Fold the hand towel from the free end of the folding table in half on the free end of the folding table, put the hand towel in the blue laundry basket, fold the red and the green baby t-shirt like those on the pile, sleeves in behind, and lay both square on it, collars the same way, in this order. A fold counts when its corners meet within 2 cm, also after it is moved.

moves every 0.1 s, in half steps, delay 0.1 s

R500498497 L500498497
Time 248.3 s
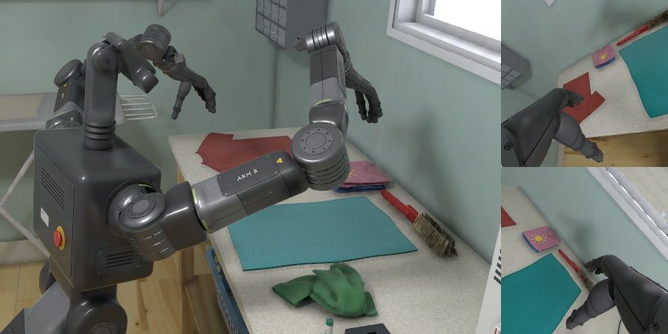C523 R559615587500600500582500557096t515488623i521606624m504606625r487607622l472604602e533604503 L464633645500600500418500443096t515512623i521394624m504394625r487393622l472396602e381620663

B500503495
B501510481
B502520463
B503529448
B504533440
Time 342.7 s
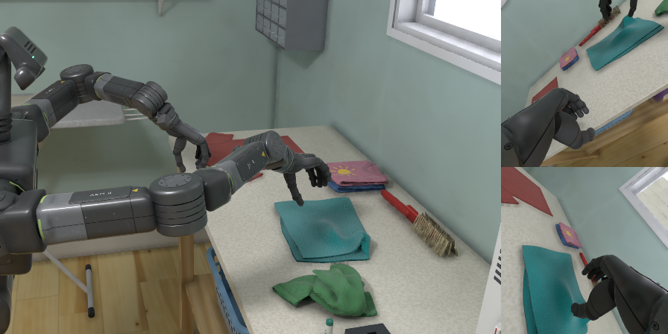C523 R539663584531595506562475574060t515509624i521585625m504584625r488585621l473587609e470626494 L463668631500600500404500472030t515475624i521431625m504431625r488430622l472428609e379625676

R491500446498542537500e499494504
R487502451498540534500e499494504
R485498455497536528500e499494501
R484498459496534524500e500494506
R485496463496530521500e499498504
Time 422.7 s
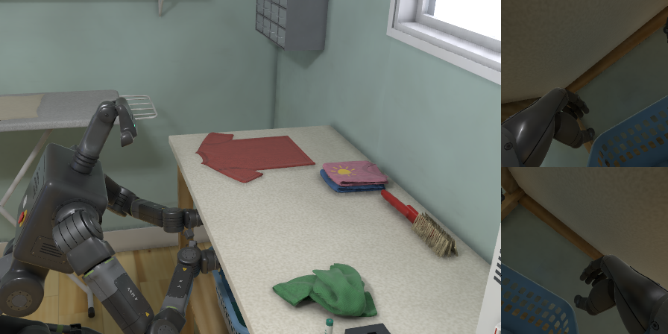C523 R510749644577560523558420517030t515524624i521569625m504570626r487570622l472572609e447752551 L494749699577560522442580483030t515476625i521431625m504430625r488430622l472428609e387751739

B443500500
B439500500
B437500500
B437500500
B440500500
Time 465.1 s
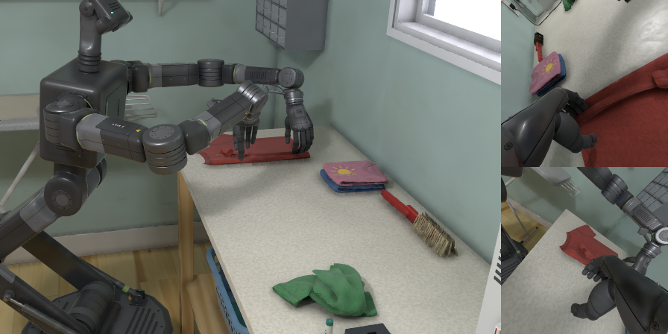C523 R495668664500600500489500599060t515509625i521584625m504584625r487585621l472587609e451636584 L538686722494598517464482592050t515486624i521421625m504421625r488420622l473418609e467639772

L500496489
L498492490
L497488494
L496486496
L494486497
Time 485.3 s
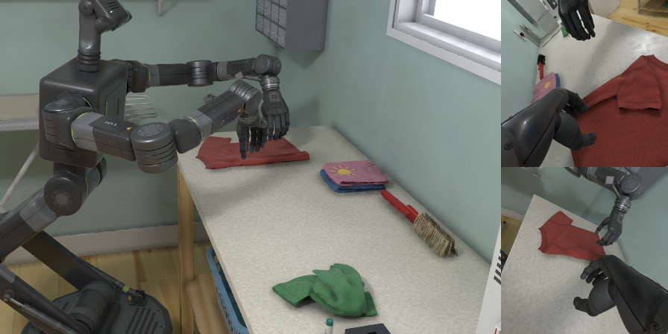C523 R500666658500600500523500597037t515521625i521573625m504573625r487573622l472576610e447632577 L522677722496600509469491595044t515483625i521424625m504424626r487423622l472421609e460645783

L560518464511492503500e543488427
L556516465510492501500e539484429
L535516478507496499500
L513516493
L499516501
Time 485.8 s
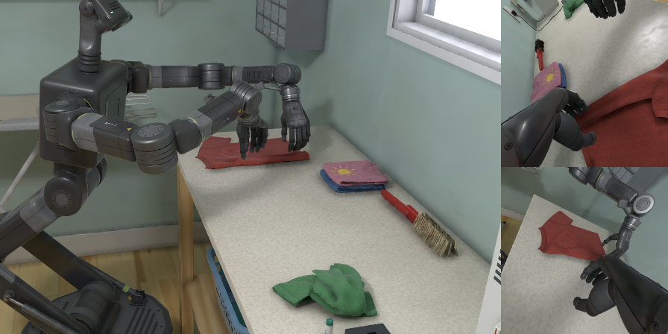C523 R500666658499600500523500597037t515521625i521573625m504573625r487573622l472576610e447633577 L535682715493598516464482592044t515483625i521424625m504424626r487423622l472421609e467643770

L496516501
L497516500
L499514501
L499508504
L494502509
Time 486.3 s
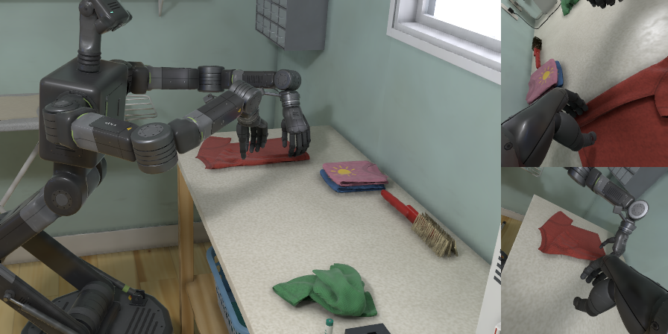C523 R500666658500600500523500597037t515521625i521573625m504573625r487573622l472576610e447633577 L535686715494598516464483592044t515483625i521424625m504424626r487423622l472421609e467645770

L493498510
L493496510
L493496510
L494498511
L494498511
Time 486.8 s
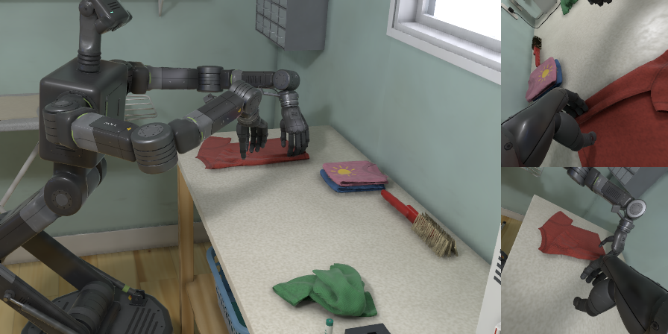C523 R500666658500600500523500597037t515521625i521573625m504573625r487573622l472576610e447633577 L534686717494599516464483592044t515483625i521424625m504424626r487423622l472421609e466645773

L494496509
L494486506
L494476503
L494470500
L492468500
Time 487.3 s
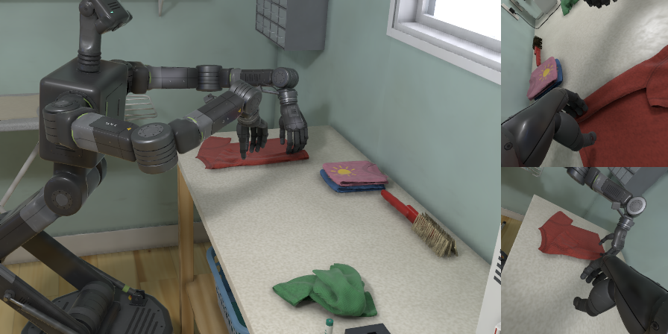C523 R500666658500600500523500597037t515521625i521573625m504573625r487573622l472576610e447633577 L533684720494599516464483592044t515483625i521424625m504424626r487423622l472421609e465644775

L482462510494498497500
L472456520489498494500
L468454527486500494500
L466454526484500496500
L466454526484500496500
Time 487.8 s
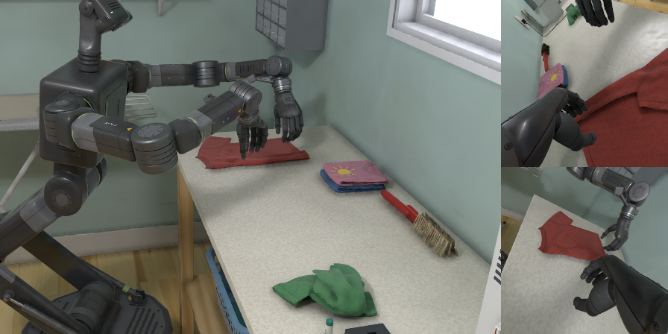C523 R500666658500600500523500597037t515521625i521573625m504573625r487573622l472576610e447633577 L529675723497599510463490592044t515483625i521424625m504424626r487423622l472421609e461643782

L469458523486500494500e471492541
L480472514
hold
L497496500499502501500
hold
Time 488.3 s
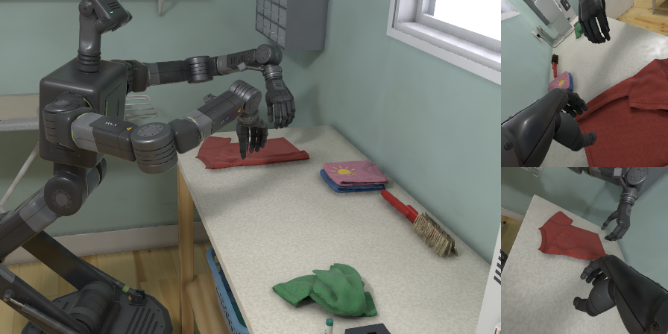C523 R500666658500600500523500597037t515521625i521573625m504573625r487573622l472576610e447633577 L523667727501600501463499593044t515483625i521424625m504424626r487423622l472421609e455642790

L497498497500500500500
R490500518t500505500i500495500m500496500r500496500l500496500 L497500506t500494500i500505500m500506500r500505500l500505500
R479504553t501506499i500497500m500499500l500495500e514494520 L500504520
R473508579t500503500m500499500r500498500l500499500e523492534 L500508531t500494500i500505500m500506500r500505500l500505500
R470508591499498499500t500503499i500498500m500499500r500499500l500499500e527492544 L502510535t500497499m500501499r500504500l500503500
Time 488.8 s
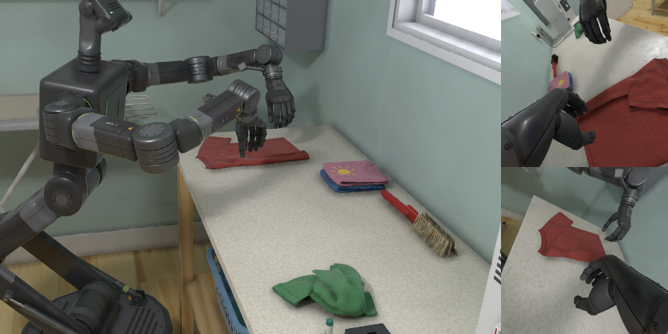C523 R498667665499600500523500597030t515525624i521570626m504571625r487570622l472572610e449632581 L523668730500600500463500593035t515478625i521428625m504429626r487427622l472425609e454643791

R468508589t500508498i500495499m500497499e527492546 L502508535499500499500t500493498i500504499m500502499
R468508587t500501500i500499500m499500500e527494549 L500510534t500499500i500501500m500501500
R470508585t500497501m500499500e527496555 L498510531t500496500i500503500m500502500
R470508585503498500500e526498556 L500508531t500495499i500503499m500502499
R470508585e525494561 L500508531t500502500i500499500m500499500
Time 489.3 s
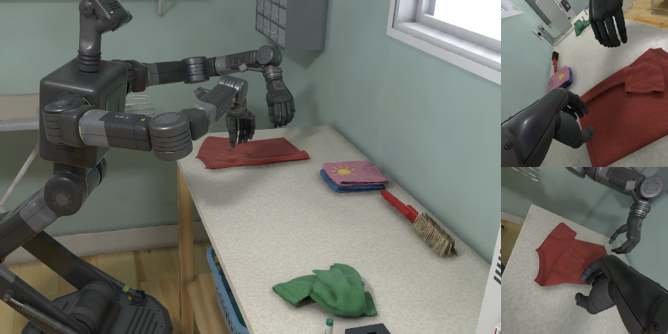C523 R490669688500600499522501597027t515527624i521568625m504569625r487569622l472571610e456630595 L524671739501600500463501593025t515472624i521432625m504432625r487430622l472428609e450644795

R470508585500498500500 L499510533t500505501
R471506587 L499508533i500498501
R468508587501498499500 L500508534499500499500
R468508587 L500508531
R470508585e512494576 L500508531
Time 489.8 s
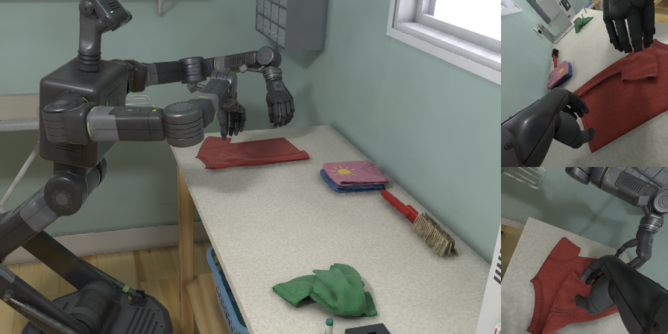C523 R483672709500600500521500598028t515525625i521568625m504569625r487569622l472571610e461629609 L524674747501600499463501593030t515475624i521431626m504431625r487430622l472428609e448645797

R474510578e508494572 L500510525
R481516565e505502564 L499512513
R489520554e503510554 L497514500
R491522550e502516552 L499518496
R491522550e499512550 L497518497
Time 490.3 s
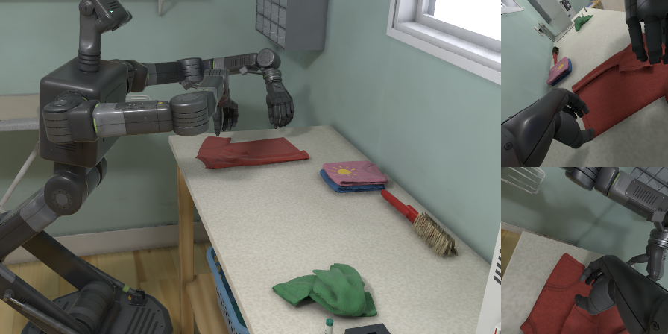C523 R477677729500600500520500598028t515525625i521568625m504569625r487569622l472571610e462629629 L524678752501600499464502593030t515476624i521431626m504431625r487430622l472428609e446646798

R491520552 L499516499
R489520551501500499500 L499516499
R489522551 L497516497
R491522550503500500500 L497516497
R491520552 L499516499
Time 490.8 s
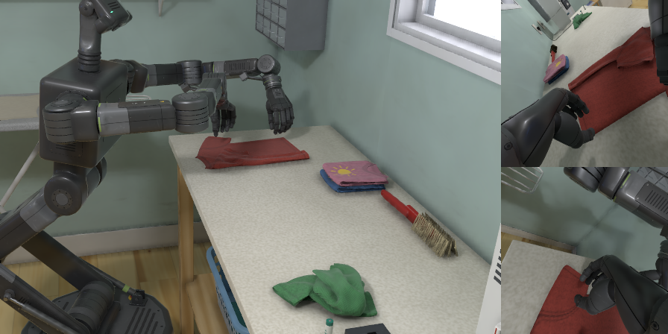C523 R475683743500600500520500598028t515525625i521568625m504569625r487569622l472571610e461633642 L524683752501600499464501593030t515476624i521431626m504431625r487430622l472428609e446648798

R492514540 L499512499
R495506520501500499500
hold
hold
R497498497
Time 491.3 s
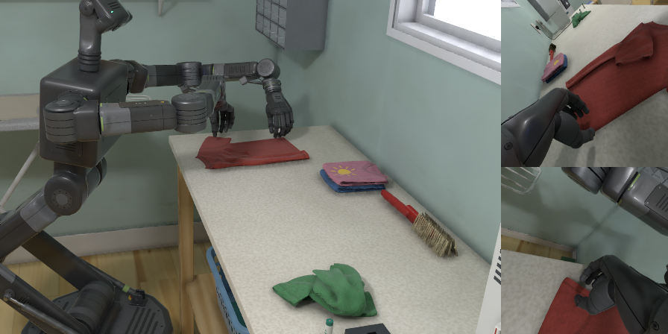C523 R474686750500600501520499598028t515525625i521568625m504569625r487569622l472571610e460635647 L525685752501600499463501593030t515476624i521431626m504431625r487430622l472428609e445649798

hold
R497504500 L497502500
R497508500 L496508501
R499512499 L497512503
R499512499 L497512503
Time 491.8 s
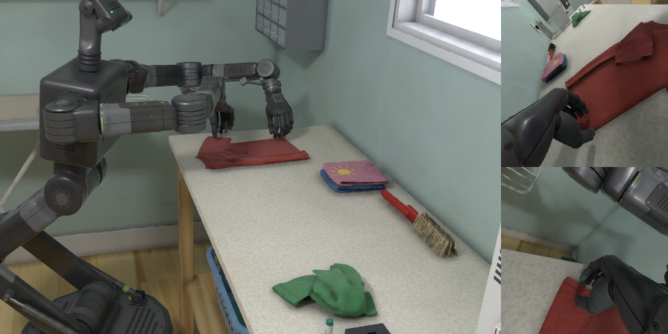C523 R474687750500600502520498598028t515525625i521568625m504569625r487569622l472571610e460636648 L524687752501600499464501593030t515476624i521431626m504431625r487430622l472428609e445649799

R499512499 L497510500
R497508500 L497508497
R497506500 L499506499
R499506499 L499506499
hold
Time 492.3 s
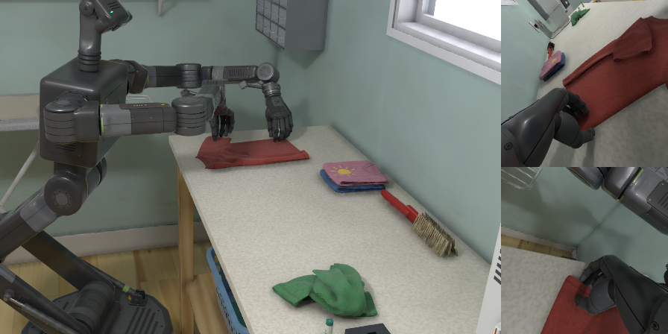C523 R474690751500600502520498598028t515525625i521568625m504569625r487569622l472571610e460637648 L524690753501600499463502593030t515476624i521431626m504431625r487430622l472428609e445650799

hold
R497504497t500503500i500497500m500498501r500497500l500497500 Lt500497500i500503500m500502500r500503500l500503500
R497504494t500505500i500495500m500496501r500495500l500495500 L499500496t500495500i500506500m500504500r500506500l500505500
Rt500506500i500494500m500495500r500495500l500494500 L500500494t500495500m500504500l500505500
R499502493i500494500m500494500r500495500l501494500 L500500494t500495500i500506500m500504500r500506500l501505500
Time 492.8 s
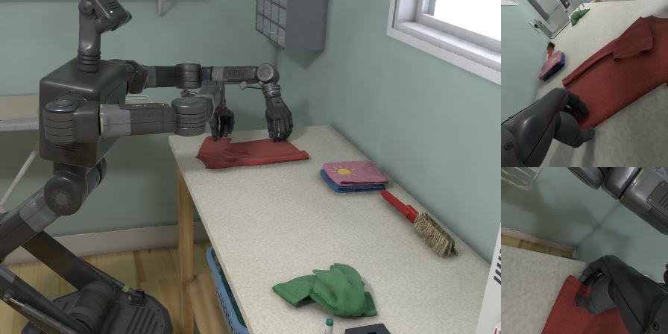C523 R474690750500600501520499598023t515528625i521565626m504566626r487565622l472568610e460638648 L524690752501600499463502593023t515472624i521435626m504433625r487434622l472431609e445651798

Rt500505500i500494500m500494500r500495500l501494500 L499500496t500496500i500506500m500504500r500506500l501505500
R497504494t500505500i500494500m500494500r500495500l500494500 L499500496t500496500i500506500m500504500r500506500l500505500
R497504494t500506500i500494500m500494500r500495500l500494500 Lt500496500i500507499m500504500r500506500l500505500
R497504494t500506500i500494500m500494500r500495500l500494499 L499500496t499495500i500507499m500504500r500506500l500505500
R500504494t501507499i500493499m500494499r500494500l500494499 L499500496t499495500i500506500m500504501r500506500l500505500
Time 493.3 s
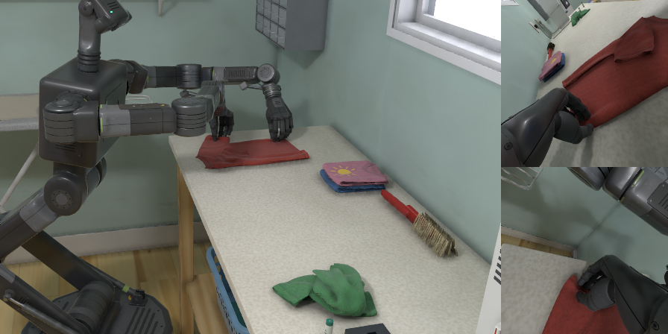C523 R474690749500600501520499598009t514533625i521557626m504557626r487558622l472559610e460638647 L525690751501600499464502593011t516467625i521442626m504439625r487443622l472439609e445651798

R499504493t501507499i500493499m500494499r500494500l500494500 L500500494t500495500i500505500m500504500r500506500l500505500
Rt501507500i500494499m500494500r500494500 Lt500495500i500506500m500505500r500506499l500505500
R497504494t500501500m500495500r500494500l500496500 L500500497t500494500i500506499m500505500l500505500
R499504493t501506498m500498499 L499500496t500492499m500505500r500503500l500506500
R497504492t501511496i499492497m500496497 L500500494t500493499m500505500
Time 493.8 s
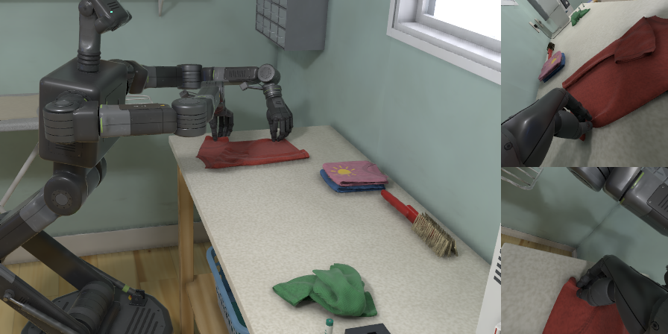C523 R473690749500600502520498598000t514537625i522552626m504550627r487548622l472550609e460638646 L525690751501600499464502593000t515462626i521449626m504447626r487452621l472448609e446651797

Rt501515495i499490496m500496497 Lt500497499i500503499m500505500
Lt500493498i499504499m500501500
R499504496 Lt501488497i499506498m500501499
Lt501484495i499508497m500502498
hold
hold
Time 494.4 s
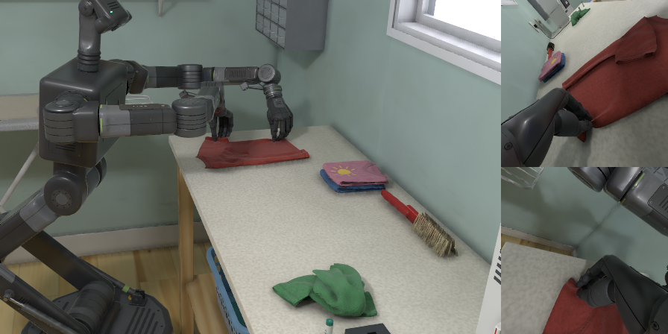C523 R473690748500600502520498598000t515538625i523551626m503551626r487547622l472549609e460638645 L525690750501600499464501593000t514460626i522449626m504449625r487453622l472451609e446651797

R500488492500496500500t502519494i497488496m501494498 L499494493503500503500t502480493i498511496m501504498
R501474487500492500500t502521493i497487495m501494497 L500488489507500504500t502478492i498512496m501505498
R501464484501490499500 L501484487509500503500
R498460484501488499500t503521492m501494497 L501480487509500503500
R500462483504488499500 L500482489507500501500i499510496m500505497
R503466480506488500500 L500484492507500501500
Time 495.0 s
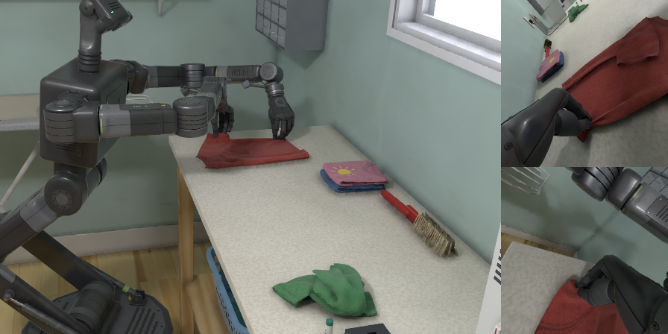C523 R474683745501600502512498599000t514538625i520551626m504550626r487547622l472549609e461636642 L526687748498600505464495593000t514459625i521451625m505449626r487453622l472451609e450649795

R505468477506490500500 L500486492506500503500
R505468477506490500500 L500488492506500503500
R505470474507488501500e503492475 L501488490507500501500
R508474472508488500500e502486469 L501488490507500501500
R510474467508488500500e502490469 L501488490506500503500
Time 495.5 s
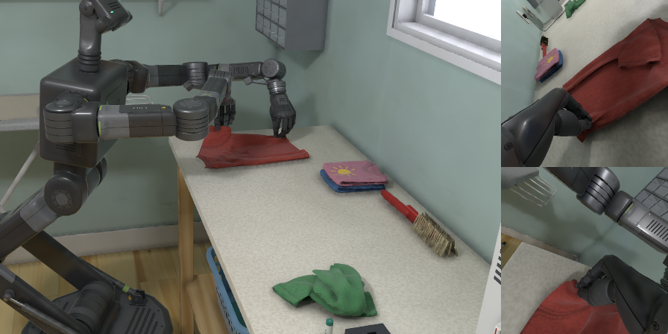C523 R476675740500600509502492600000t514538625i520551626m504550626r487547622l472549609e462634634 L527684746496599510464489593000t514459625i520451625m504449626r487453622l472451609e452647792

R510476467508488500500e501494467 L501490490506500503500
R510478465508490500500e501494467 L501490487507500501500
R511482463508490500500e501504467 L503492486507500501500
R511484460510488501500e501516467 L501492487507500501500
R511488460510488501500 L501492487506500503500
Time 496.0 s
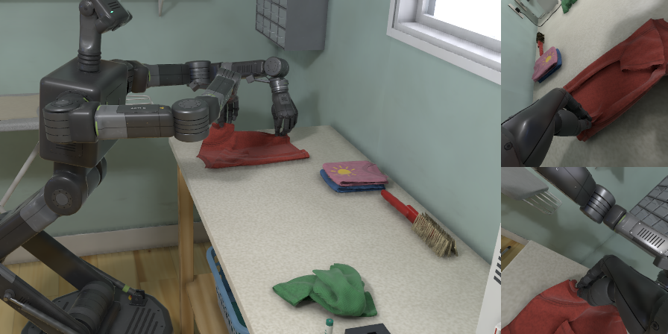C523 R479670731499599516492484598000t514538625i520551626m504550626r487547622l472549609e463634625 L528683744494599516464483592000t514458625i520451625m504449626r487453622l472451609e456645789

R511490460510490501500 L503494486506500503500
R512494459510490501500 L503496486507500501500
R512496459510488501500 L501496487507500501500e515488484
R512496462510488501500 L501494487506500503500
R507496473 L500496492504500501500t503480492
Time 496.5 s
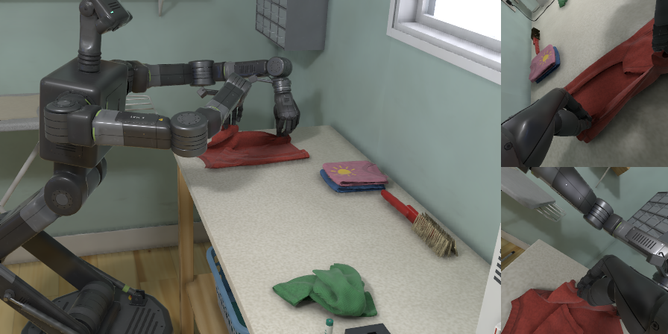C523 R483669723496597524484476596000t514538625i520551626m504550626r487547622l472549609e462640618 L529682741492597521465478591000t514458625i520451625m504449626r487453622l472451609e458644786

hold
hold
R497498500500500500500
hold
hold
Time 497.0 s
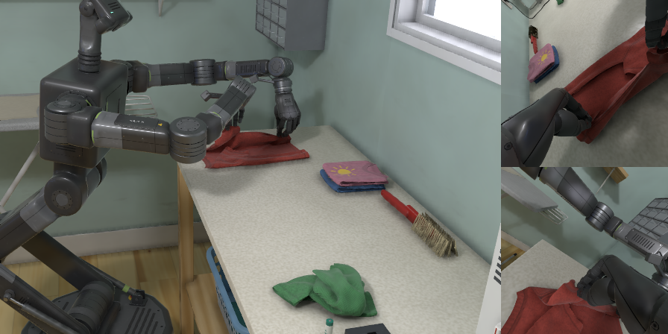C523 R484668720495596526481473594000t514538625i520551626m504550626r487547622l472549609e462642616 L529682741492597523465476590000t514458625i520451625m504449625r487453622l472451609e459643785

R501502487504496501500 L499498496504500501500
R505506477509492503500 L500500494506500503500
R508506472511490503500 L500500492509500503500
R507506473510490501500 L500500492509500503500
R508506474510492501500 L500500494509500503500
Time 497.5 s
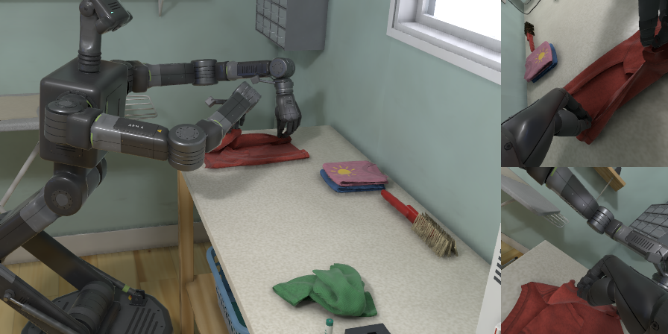C523 R486670715491594532476467591000t514538625i520551626m504550626r487547622l472549609e461648613 L529682740490596528465470589000t514458625i520451625m504449625r487453622l472451609e461642782

R507506476510492501500 L500500494509500503500
R505508477509492503500 L500500494507500501500
R505510477509492503500 L499502493507500501500
R504510479509492503500 L499502493506500503500
R505512480509492503500e496514499 L500502492504500501500
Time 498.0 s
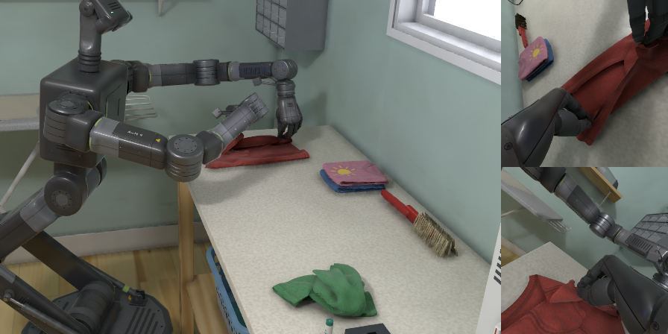C523 R488673710487591539470459586000t514538625i520551626m504550626r487547622l472549609e459654611 L530683739487593534466464587000t514458625i520451625m504448625r487453622l472451609e463641779

R505512480509492503500 L501500493504500501500
R505514480509492503500 L500502492504500501500
R504518479510490504500 L500504492506500503500
R505520480511490506500 L499506493507500501500
R504524482511490506500 L500506494507500501500
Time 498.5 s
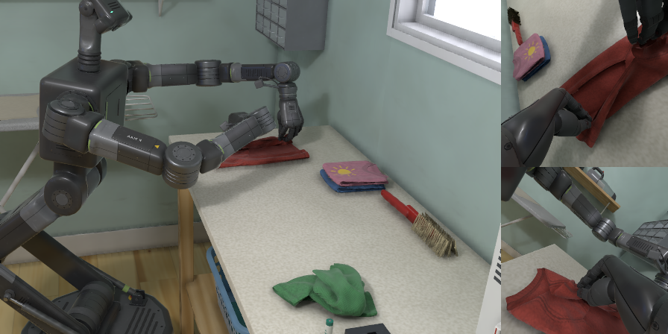C523 R489677705480587545465450579000t514538625i520551626m504550626r487547622l472549609e458659611 L530685737485592538467460585000t514458625i520451625m504448626r487453622l472451609e465641776

R505524483511488506500 L499506493507500501500
R504522487511488506500 L500506494507500501500
R500522492511490506500 L499506496506500503500
R500522494510492504500 L497504497506500503500
R500518494510492504500 L499504496506500503500
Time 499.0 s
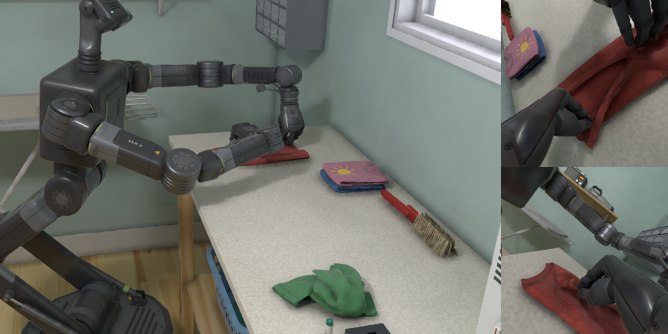C523 R491683703471581552461441571000t514538625i520551626m504550626r487547622l472549609e457665615 L530687737483589543468454583000t513458625i520451625m504448626r487453622l472451609e466641773

R499510496
hold
hold
hold
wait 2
R496498504500498500500
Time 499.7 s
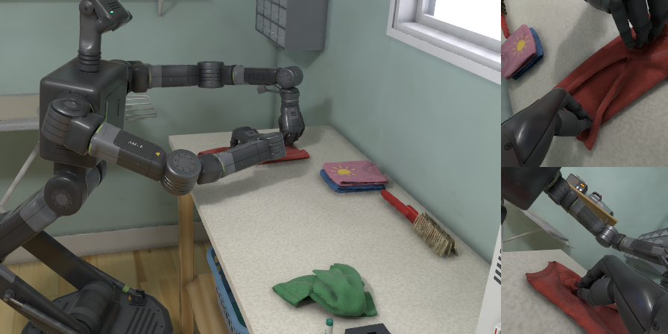C523 R491685703469579553460439568000t514538625i520551626m504550626r487547622l472549609e457666617 L531687736483588544468453582000t513458625i520451625m504448626r487453622l472451609e467641772

R494498509500494500500
R492498511500492500500
R493500510500492500500
R493500510500492500500
R493498510500492500500
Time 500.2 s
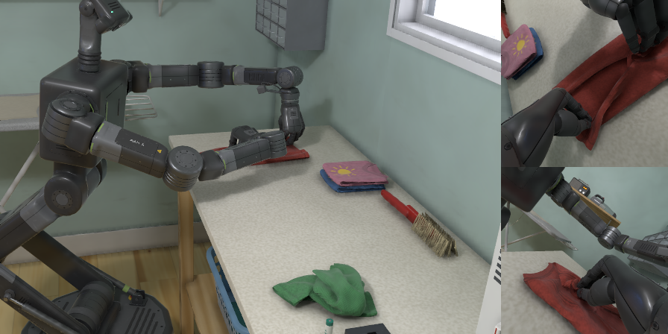C523 R489685705466579551456439566000t514538625i520551626m504550626r487547622l472549609e458665622 L531687737483588544468453582000t513458625i520451625m504448626r487453622l472451609e467641772

R492498511500492500500e506486523
R490498510501492499500e506484520
R493498510501492499500e506484523
R493498510500494500500e504486524
R494500506500496500500e503490517
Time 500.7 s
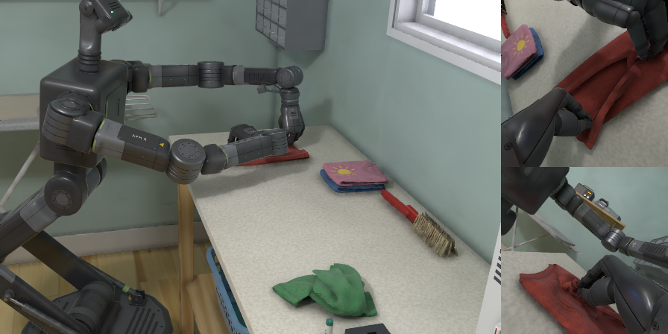C523 R488686709462579549452439562000t514538625i520551626m504550626r487547622l472549609e459661627 L531687736483588544468453582000t513458625i520451625m504448626r487453622l472451609e467641772

hold
hold
hold
hold
R494486506499504499500
R490476513496508499500e504488479
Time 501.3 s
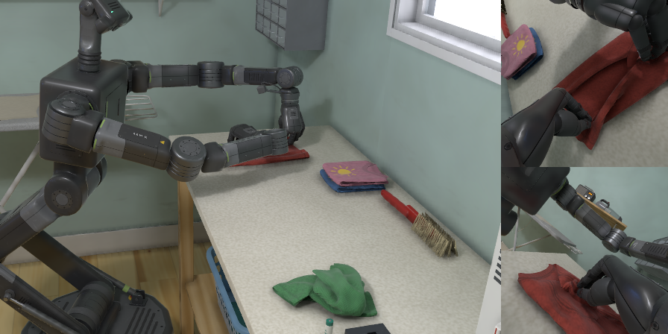C523 R488685709462579549451439562000t514538625i520551626m504550626r487547622l472549609e459661628 L531687736483588544468453582000t513458625i520451625m504448626r487453622l472451609e467641772

R489470514494512497500e505486474
R490470516494512497500
R489468517496512496500
R489470517496512496500
R489476520496510496500
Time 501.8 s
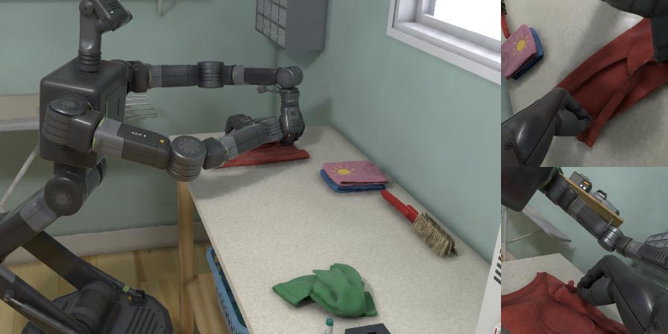C523 R486678714470583548457444570000t514538625i520551626m504550626r487547622l472549609e460657621 L531687737483588544468453582000t513458625i520451625m504448626r487453622l472451609e467641772

R487482521494510497500
R488484524494510497500
R488482524493510496500
R488482524493510496500
R486484523494510497500
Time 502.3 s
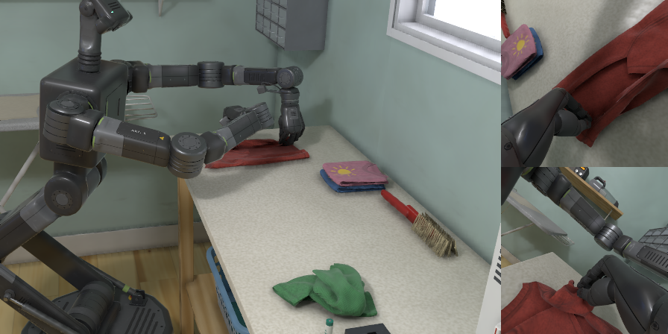C523 R483674721477586545462449577000t514538625i520551626m504550626r487547622l472549609e461654621 L531687737483588544468453582000t513458625i520451625m504448626r487453622l472451609e467641772

R486484523494510497500e504478501
R488484524496510496500
R486488526493510496500
R485496527491512497500
R485500530491514497500
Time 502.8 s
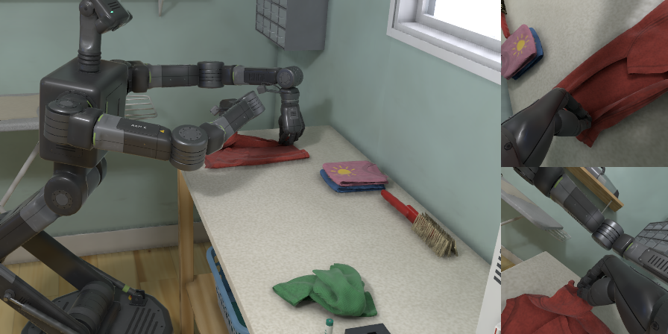C523 R480672727483590541468455584000t514538625i520551626m504550626r487547622l472549609e462649621 L531687736483588544468453582000t513458625i520451625m504448626r487453622l472451609e467641772

R485502530493514496500
R485500530491512494500
R486502528490512496500
R486508528493514499500e503472517
R485514527496514499500e503478514
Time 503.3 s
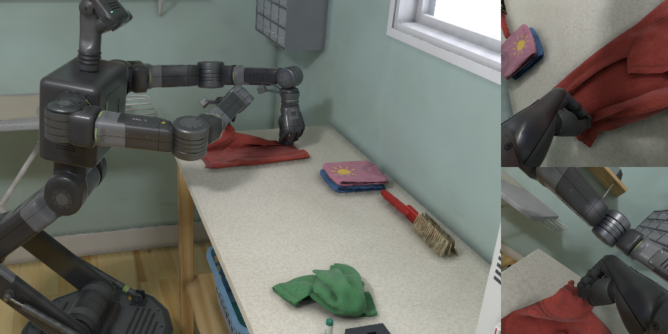C523 R478673734490593536476463590000t514538625i520551626m504550626r487547622l472549609e462644624 L531687737483588544468453582000t513458625i520451625m504448626r487453622l472451609e467641772

R485518527496514499500
R488516524496514499500
R492508514
R494502503
hold
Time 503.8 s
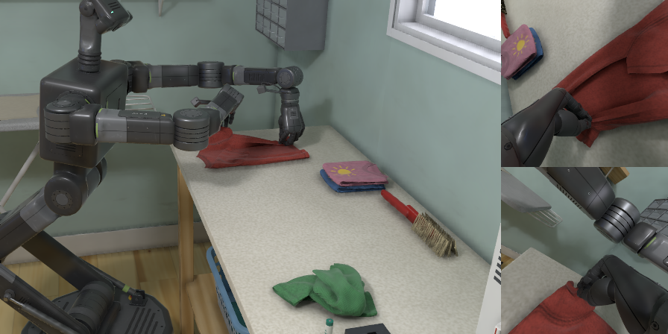C523 R475677740494594534485466593000t514538625i520551626m504550626r487547622l472549609e463639627 L531687737483588544468453582000t513458625i520451625m504448626r487453622l472451609e467641772

R497498497
hold
hold
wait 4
R500500494504498501500
R503500489511494503500
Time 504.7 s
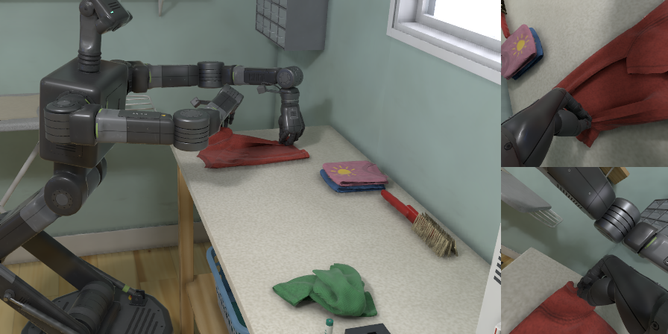C523 R475677740494594535484465592000t514538625i520551626m504550626r487547622l472549609e463640627 L531687737483588544468453582000t513458625i520451625m504448626r487453622l472451609e467641772

R505502483514490503500
R505502483514490503500
R504502484514490503500
R503502486514490503500
R504502484514490503500
